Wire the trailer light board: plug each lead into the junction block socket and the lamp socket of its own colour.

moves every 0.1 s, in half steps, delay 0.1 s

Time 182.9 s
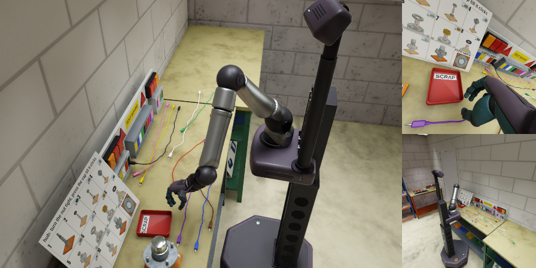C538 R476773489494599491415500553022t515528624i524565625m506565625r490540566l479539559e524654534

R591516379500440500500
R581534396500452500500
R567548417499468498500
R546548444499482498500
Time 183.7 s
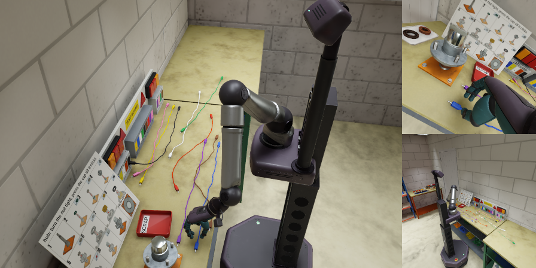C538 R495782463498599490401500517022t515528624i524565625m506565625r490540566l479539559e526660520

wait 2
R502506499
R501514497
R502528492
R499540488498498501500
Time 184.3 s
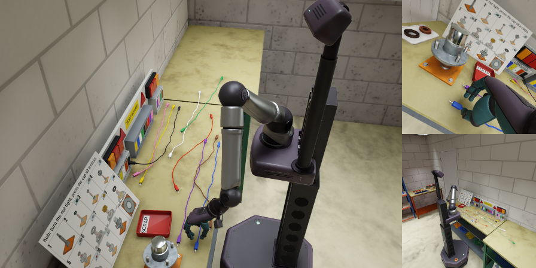C538 R495784462498599490401500517022t515528624i524565625m506565625r490540566l479539559e525661519

R502544489
R500540493
R501530497
R500520500
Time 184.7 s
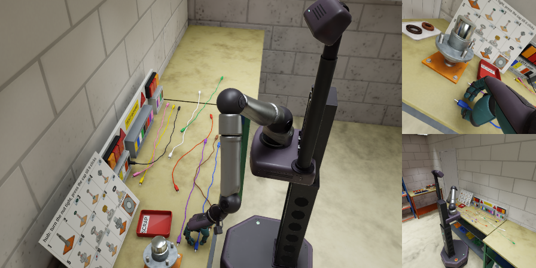C538 R494791460498599489401500516022t515528624i524565625m506565625r490540566l479539559e523668514

R503512501
R503506501t500504500i500495500m500495500
R503504501
R501502502t500504500i500495500m500495500
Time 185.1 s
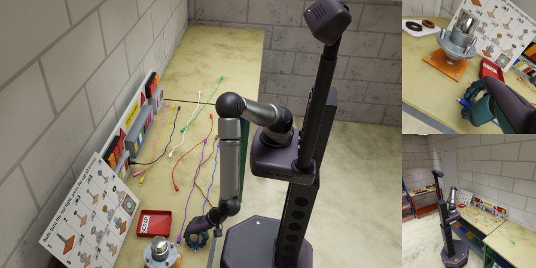C538 R494793460498599489401500516018t515530624i524563625m506563625r490540566l479539559e523669513

Rt500503500i500495500m500495500
R504502502t500503500
Rt500499500i500499500m500499500
Rt501514495i499493497m500494497r500500499l500500499
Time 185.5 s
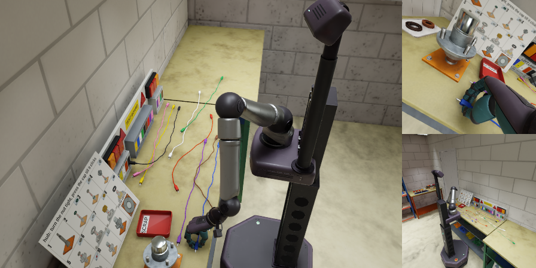C538 R494793460498599489401499516011t515533624i524558626m506559625r490540566l479539559e523669513

Rt503528488i497487494m499488493r500500497l501500497
Rt504532485i497485493m499486492
Rm499486493r500500497l501501497
Rt505531485i497484493m499485493r500500497
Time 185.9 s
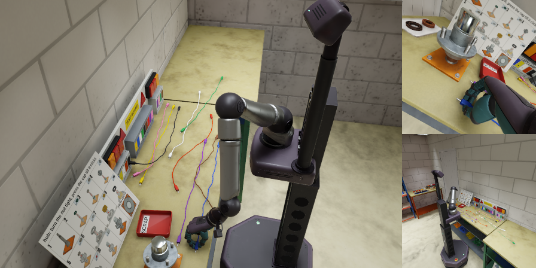C538 R494794460498599489401500516007t515535623i523557625m506557624r490540564l479539557e523669513

Rm498486493r500500497l500500498
Rt504529487i498485494r500500497l500500498
Rt504527488m498487494r500500497l500500498
Rt503526488i499486494m500488494l500501498
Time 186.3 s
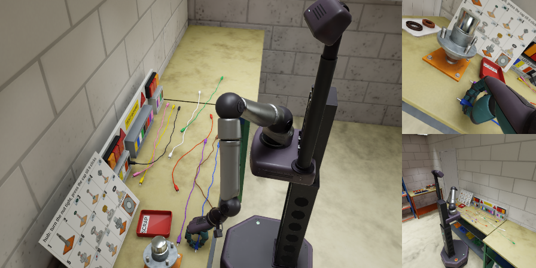C538 R494794460498599489401500516007t515536623i522557625m506557624r490540560l479539554e523669513

Rt503525490i497487495m500489495r500501498l500501498
Rt503523490i497488495
Rt503522491m499490495l500501499
Rm499490496r499501499
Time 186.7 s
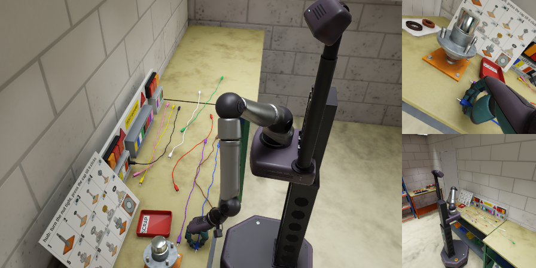C538 R494794460498599489401500516007t515535623i523557625m506557624r490541557l479541552e523669513

R502492499
R500476493r500501499
R498456472m500490495r500501499
R496438442
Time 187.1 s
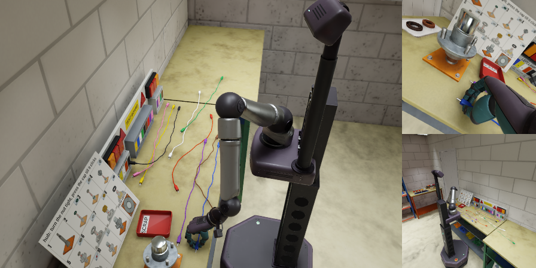C538 R494792460498599489401500516007t515535623i523557625m506558625r490542556l478541551e523668514

R486426434500502500500
R468420454499506498500
R445422501495516496500t502521492i498489496r500501500
R427432553491530494500
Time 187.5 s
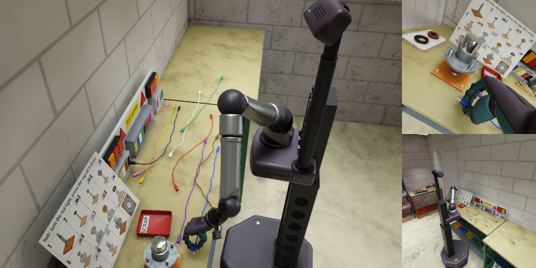C538 R491781451498599489402500518007t515535623i523557625m507558625r490542556l478541551e524665516

R418446593486548490500
R417464616483562490500
R419478626479570490500
R422486629477574491500e485480566
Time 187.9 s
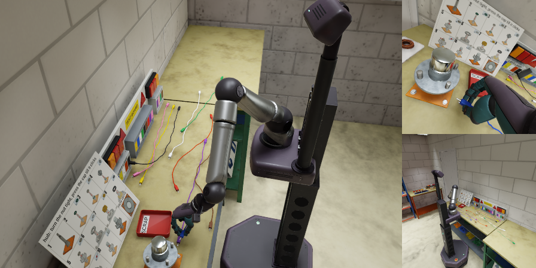C538 R480773462500599483408506538007t515535623i523557625m507558625r490543556l478541551e522660525

R423490631475576493500e487482562
R423490631475578495500
R424494630474578498500
R423496628475580503500
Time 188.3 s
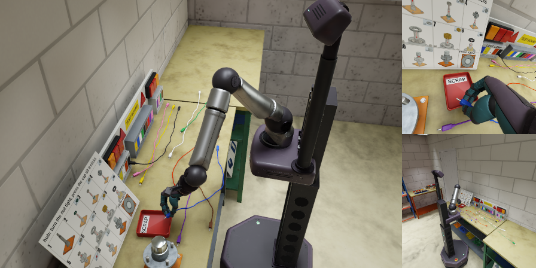C538 R466771482494596471432517571007t515535623i523557625m507558625r490543556l478541551e520657536

R424504626476580504500
R423512624476580507500
R422520622477580509500
R420522621478578510500
